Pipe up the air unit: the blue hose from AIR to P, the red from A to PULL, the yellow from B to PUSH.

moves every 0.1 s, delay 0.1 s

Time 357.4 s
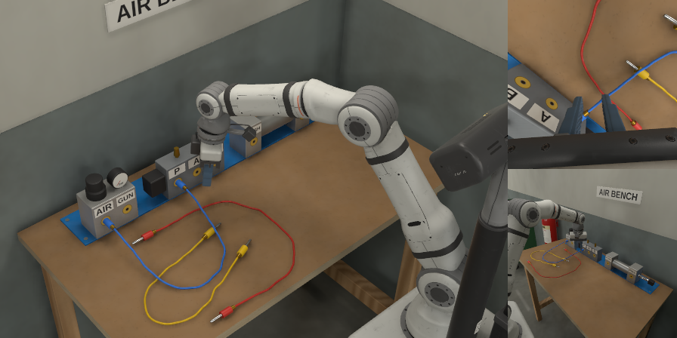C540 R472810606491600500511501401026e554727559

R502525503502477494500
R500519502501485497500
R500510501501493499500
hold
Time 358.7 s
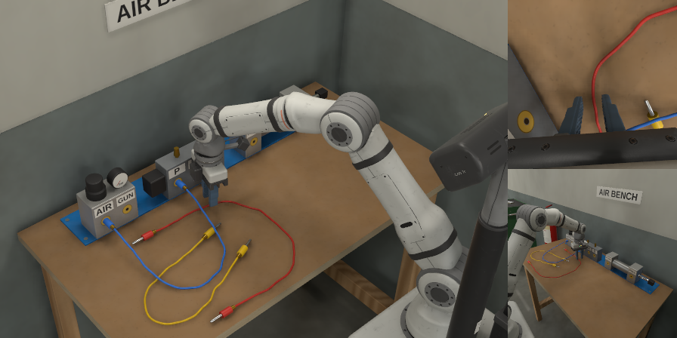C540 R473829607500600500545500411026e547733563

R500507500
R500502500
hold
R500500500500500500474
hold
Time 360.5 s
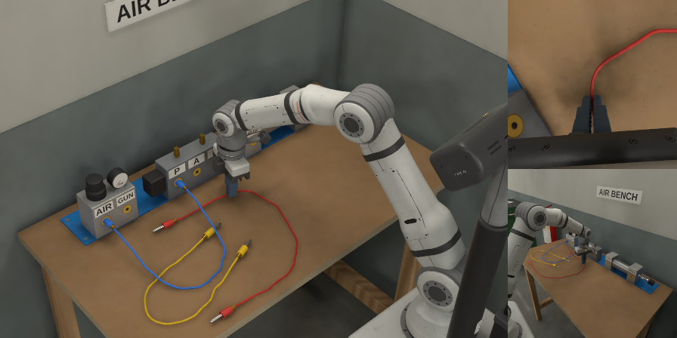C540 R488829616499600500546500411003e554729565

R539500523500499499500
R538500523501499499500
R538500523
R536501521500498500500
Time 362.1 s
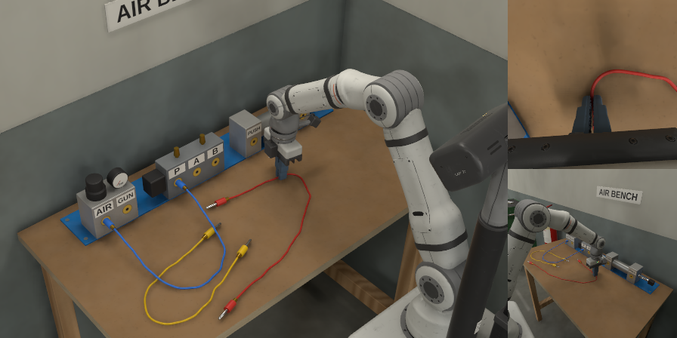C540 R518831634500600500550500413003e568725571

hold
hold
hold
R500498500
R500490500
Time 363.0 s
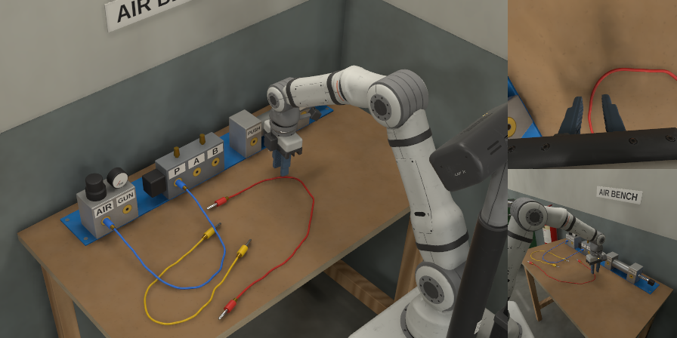C540 R517823633497600499550500413026e571723569

R455484470492496514500
R447492465490496516500
R446495464489496516500
R449501466490496514500
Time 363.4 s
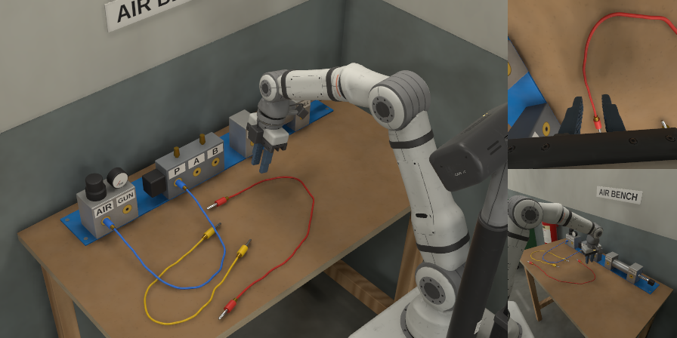C540 R500815622480597488554500416026e570722566

R455507470493497511500
R468511478496498507500
R480512486498499503500
R491508494
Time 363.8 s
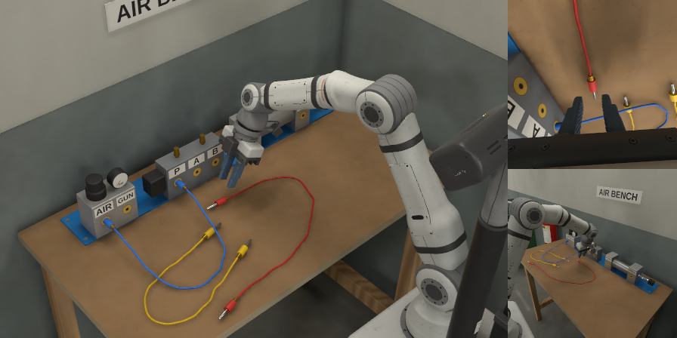C540 R482817610466591477558500418026e564724566

R497503498
hold
hold
R500508501500498500500
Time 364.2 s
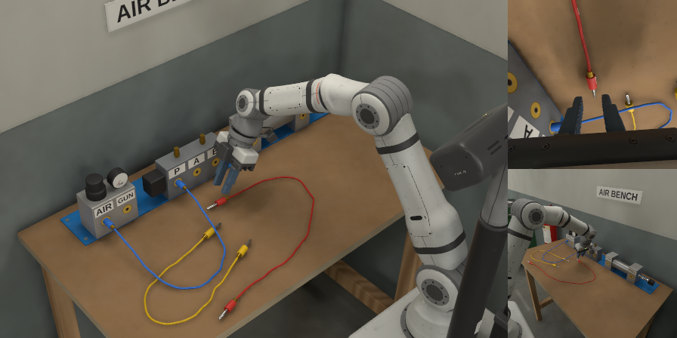C540 R480819608466591476558500419026e562725566

R501516501500496500500
R500521502500495500500
R500520501500496500500
R500518500
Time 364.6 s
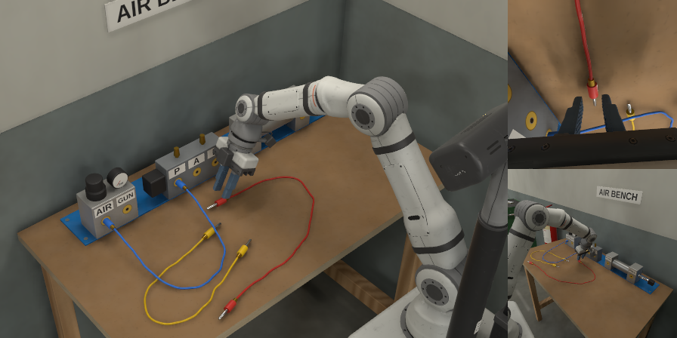C540 R480824609467591474562500421026e560727568

R500514500
R501507500
R501502500
hold
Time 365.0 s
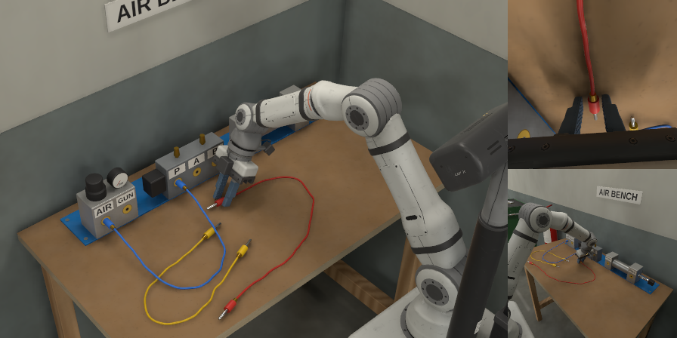C540 R480830609467591473563500422026e558729570

R500500500500500500474
hold
hold
hold
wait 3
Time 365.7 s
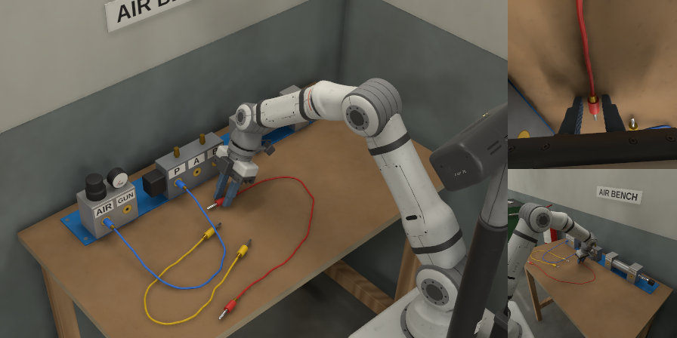C540 R480830609467591473563500422022e558729570

hold
hold
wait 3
R500491499
R500480499
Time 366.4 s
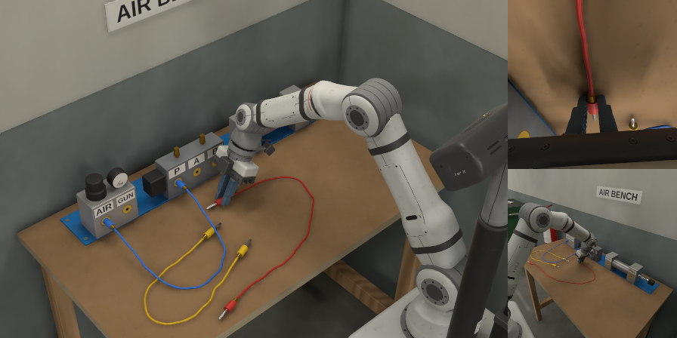C540 R480830609467591473563500422014e558729570

R501465499
R501455499
R501445499
R502440498
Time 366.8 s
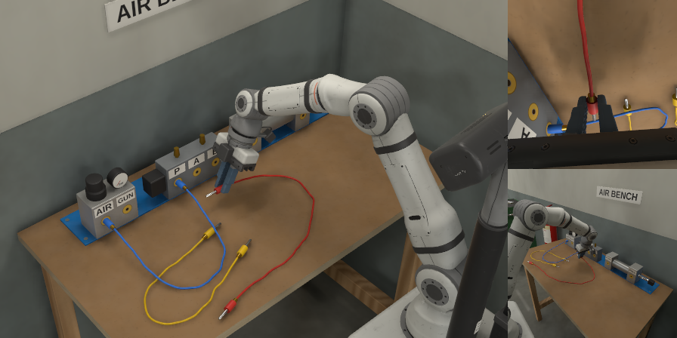C540 R480817609467591474563500422014e562726567

R504438500500501500500
R509440504500504500500
R521450515499512500500
R533462526499521500500
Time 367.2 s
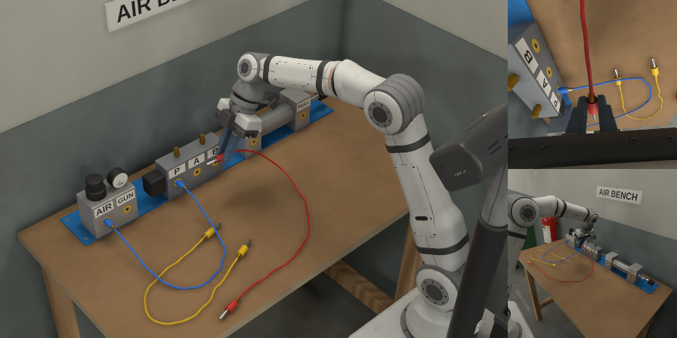C540 R482792609467591475561500421014e568721561

R543482535500527500500
R547499539500530500500
R549510541500532500500
R550514541500532500500
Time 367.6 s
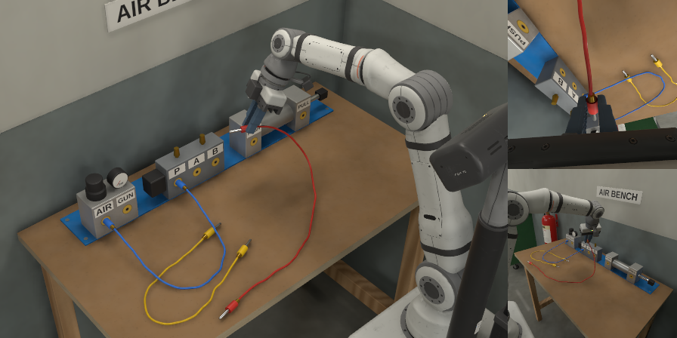C540 R498783622459590488528500404014e580716558

R549519540500531500500
R548523539500530499500
R546527538500529499500
R545529537501528499500
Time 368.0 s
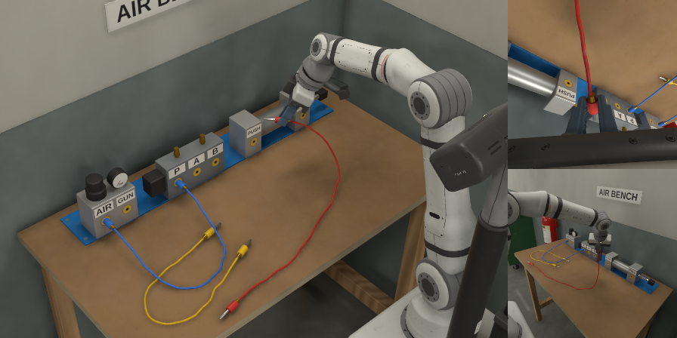C540 R519790639458590506483499401014e588714556

R544532536501527499500
R542534535500526500500
R539535534500525500500
R534535534500523499500
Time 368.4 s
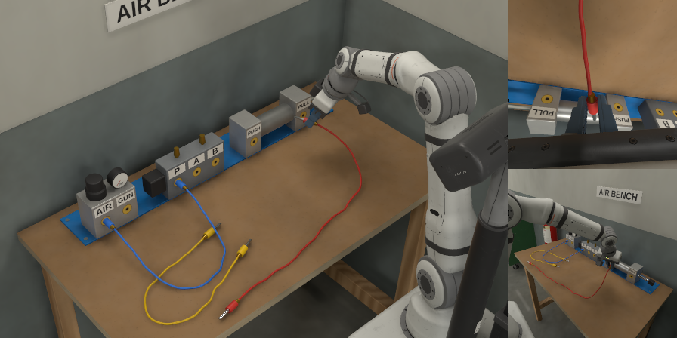C540 R538803654464590522446499416014e590715561

R519532533500517499500
R504528531501511500500
R493520524501506500500
R491512516
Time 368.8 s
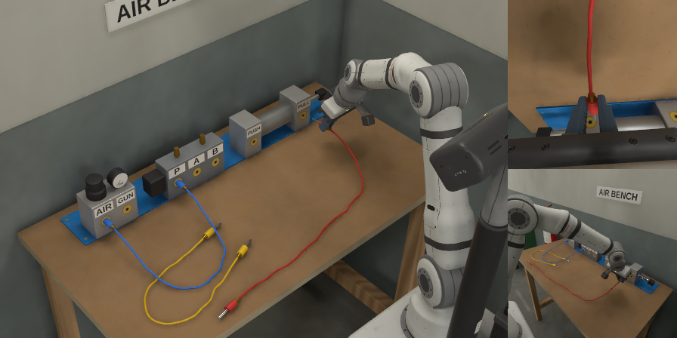C540 R547817668471591531426499433014e589719572

R493505508
hold
hold
hold
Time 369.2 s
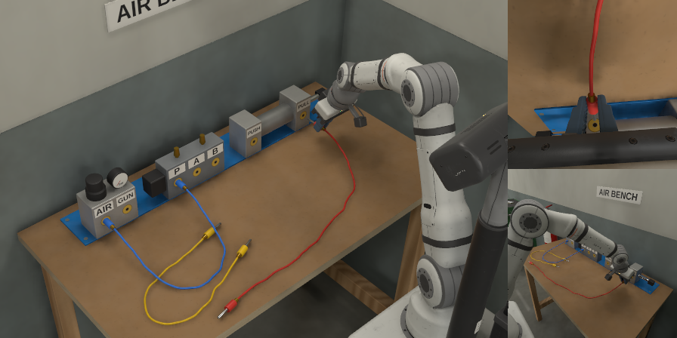C540 R544820672472590532425500434014e587722576

R497499504
R494499508499500499500
R492500510
R492500509
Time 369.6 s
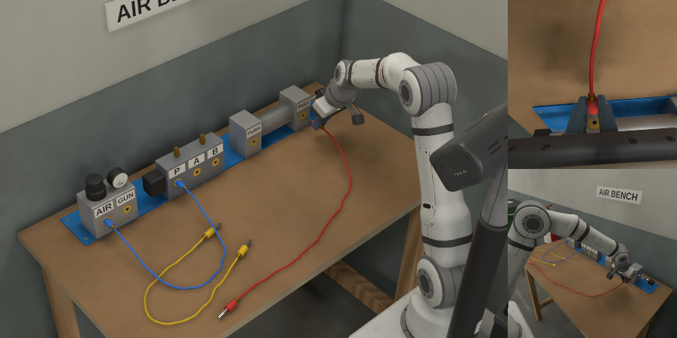C540 R543820675473591531425500434014e586723578

R492499510
R491499511501500501500
R489499512
R488499513502500501500
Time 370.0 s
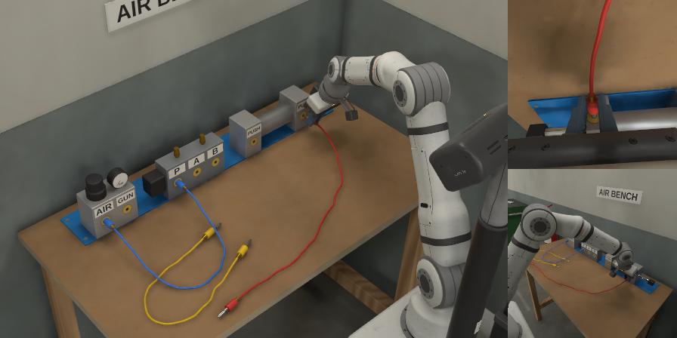C540 R539820679472591531425500434014e584725581

R487499514502500502500
R487498514
R489498513
R491498510
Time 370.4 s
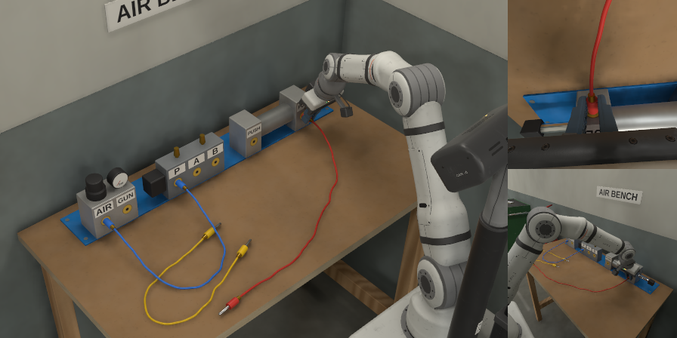C540 R537820682473591530425499434014e582728584

R491498510504500502500
hold
hold
R494499507503500502500
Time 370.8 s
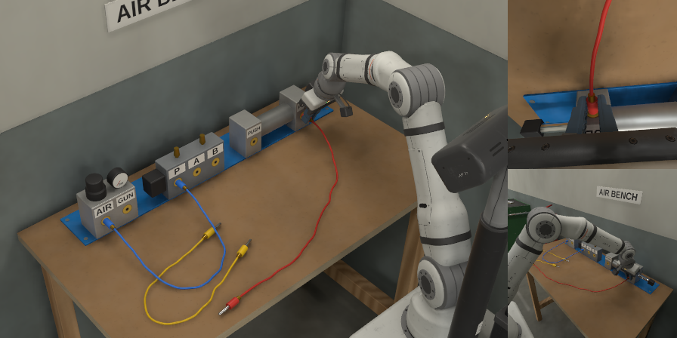C540 R537820682473591530425500434014e582728585

R497499504502500501500
R499499501
R501500498501500501500
R502499498
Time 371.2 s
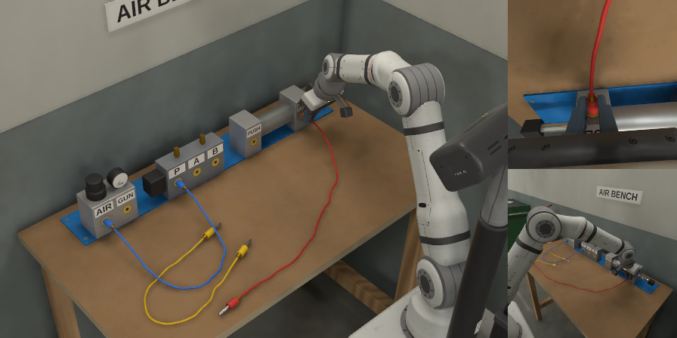C540 R537820682473591531425500434014e582728584

R502499498
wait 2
R501499499
R501499500500500499512
hold
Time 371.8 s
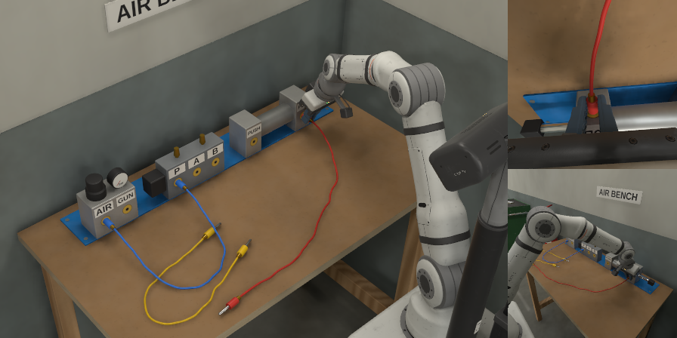C540 R537820682472591531425500434014e582727584

hold
hold
hold
hold
R503492496
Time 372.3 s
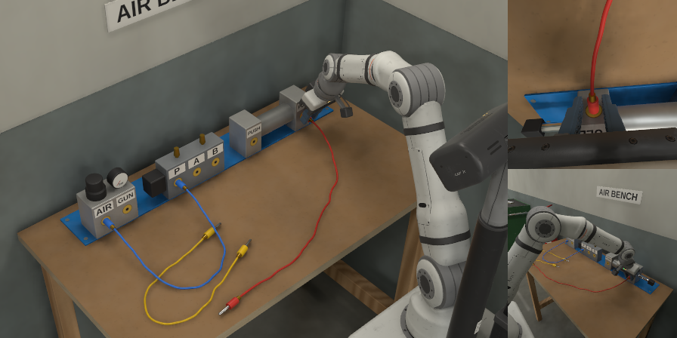C540 R537820682473591532425500434026e582727584

R506482491500499500500
R509471481500498500500
R508468472500495500500
R498475457500489500500
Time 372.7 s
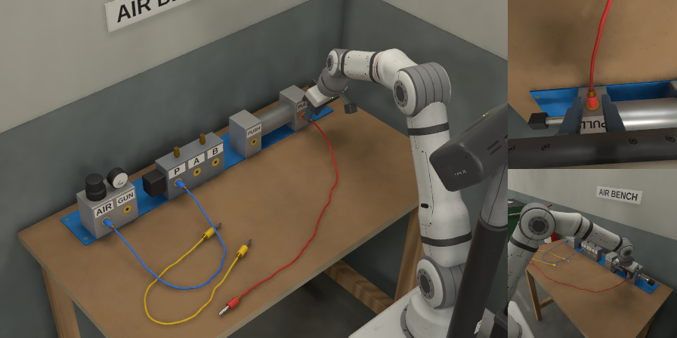C540 R539813678473591531425500433026e585724579

R487487445500483500500
R479496438500480500500
R477500437499479500500
R476502436499478500500
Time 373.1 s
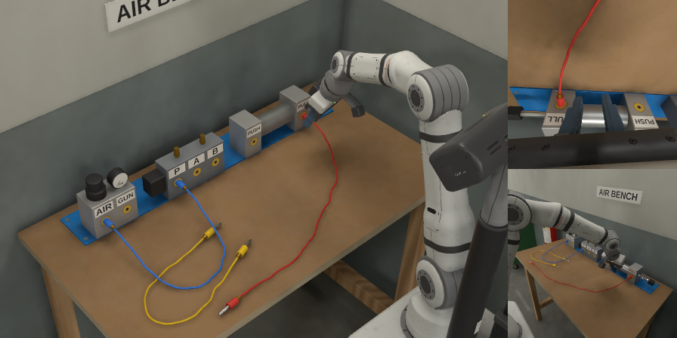C540 R535806656466591525441501419026e588716563

R475502436500477500500
R475502435500477500500
R476502435499478500500
R476502436499478500500
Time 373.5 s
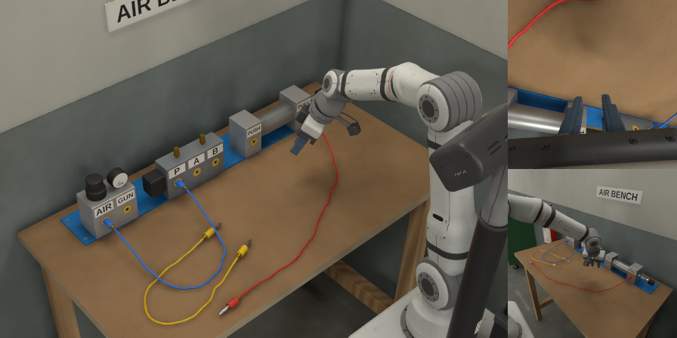C540 R525807630460591513470501405026e590712550

R476502435499477500500
R476502435499477500500
R477502435500477501500
R477501435500477501500
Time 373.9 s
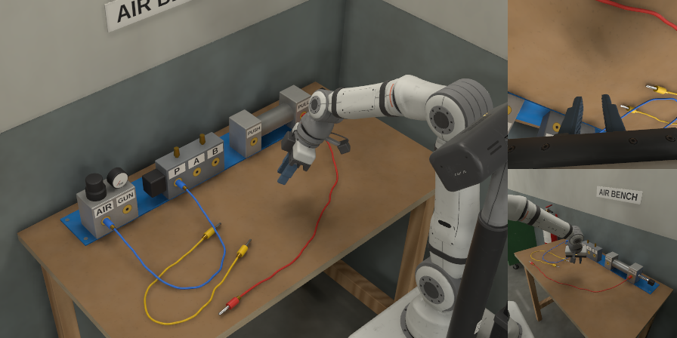C540 R515808602459591500502500400026e593710541

R477501435499478500500
R477502435499478500500
R477502435499477500500
R477502435499477500500
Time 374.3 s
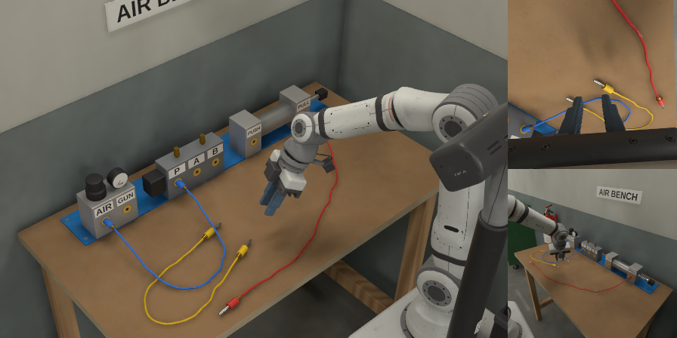C540 R505808575461591487534501406026e594709535

R477502436499478500500
R478502436499478500500
R478504437499478501500
R480512444499482501500
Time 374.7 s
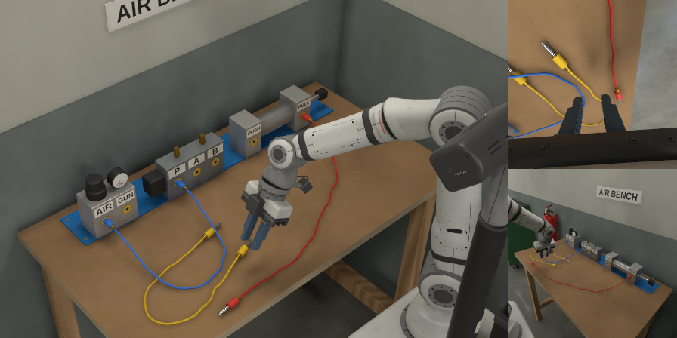C540 R496809548467591474562500421026e591710534

R484521454499487500500
R489522470500493500500
R493519484
R497511493
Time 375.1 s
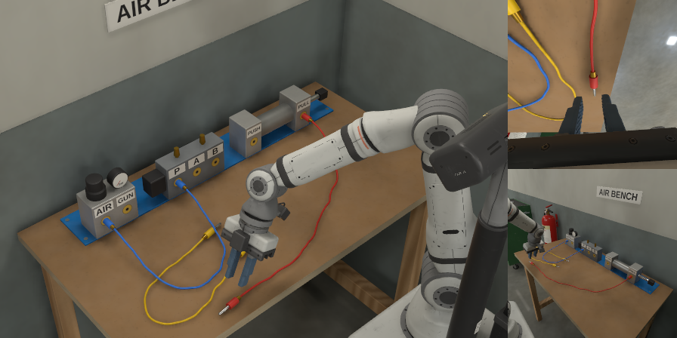C540 R490816529473591468576500435026e582711533

hold
hold
hold
R500508501
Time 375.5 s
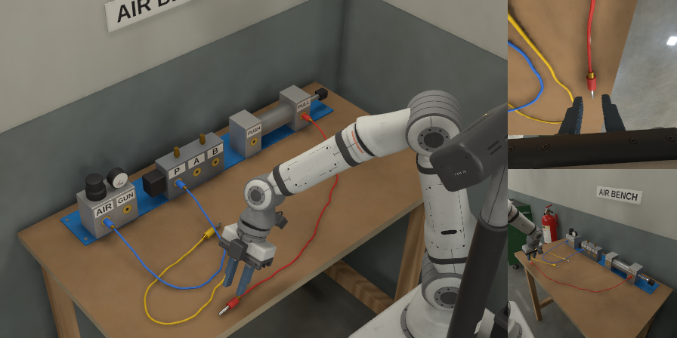C540 R489819527473591468576500435026e580712533

R499516501500501500500
R499521501500502500500
R499520500500502500500
R500518500
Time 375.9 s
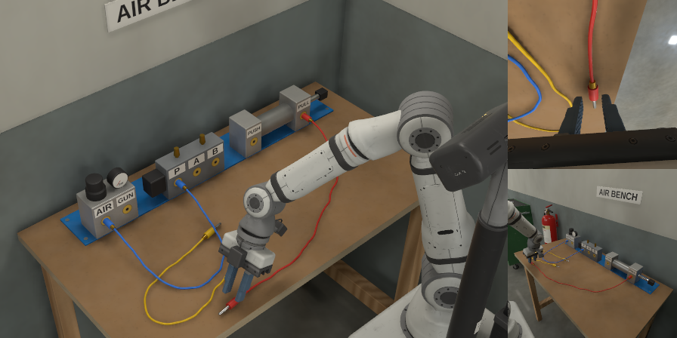C540 R489826528472591469575500434026e576712534

R500514500
hold
R500502500
hold
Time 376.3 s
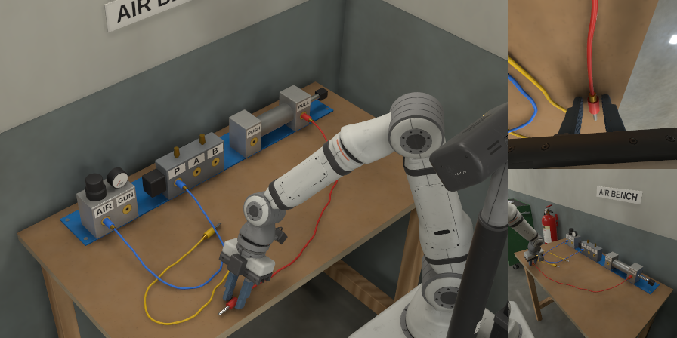C540 R489830528472591469575500434026e572714534

R500500500500500500474
hold
hold
hold
hold
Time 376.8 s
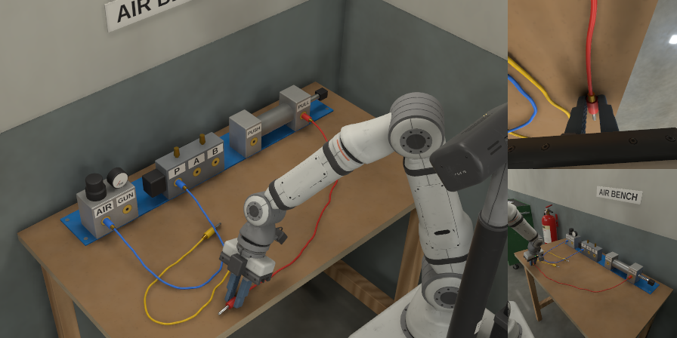C540 R489830528472591469575500434015e572714534

hold
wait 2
R500492500500501500500
R500481500500503500500
R500466500500505500500
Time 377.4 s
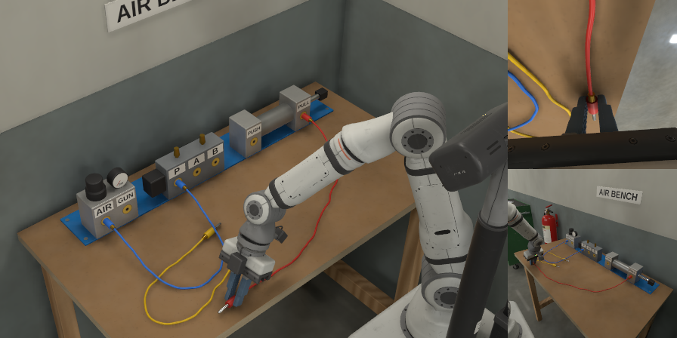C540 R489828528472591469574500433014e573713534

R499454500500507500500
R500445501500508500500
R500440502499509500500
R499439506499512500500
